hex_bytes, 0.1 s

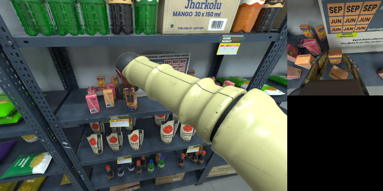R -77 303 540, -13 69 71, 98 0 18, 58. Base. Head -10 32. Camera 396, 0 53 85, 100 0 0

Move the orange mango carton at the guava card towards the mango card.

7FE7FA7B28008008008F0800800800800800
